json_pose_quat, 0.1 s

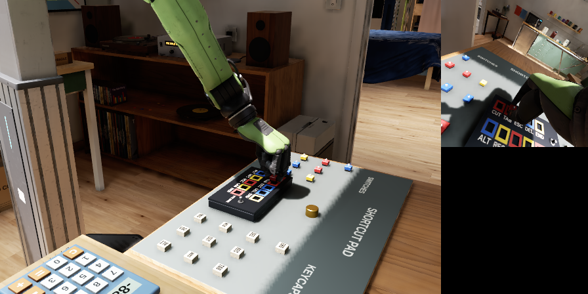R 196 -592 54, 12 -2 -99, 20 -98 5, 3, tips 15 34 124, 16 60 126, 7 44 66, -10 42 58. Base. Camera -452 -1083 445, 65 66 -37, 72 -70 0
{"arm": {"position": [0.196, -0.592, 0.054], "rotation": [0.017, 0.993, 0.099, 0.059], "gripper": 0.003, "thumb": [0.015, 0.034, 0.124], "index": [0.016, 0.060, 0.126], "middle": [0.007, 0.044, 0.066], "ring": [-0.010, 0.042, 0.058]}, "base": [0.000, 0.000, 0.000]}

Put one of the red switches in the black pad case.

{"arm": {"position": [0.196, -0.592, 0.053], "gripper": 0.000, "thumb": [0.016, 0.041, 0.122], "index": [0.017, 0.052, 0.124], "middle": [0.007, 0.044, 0.065]}}
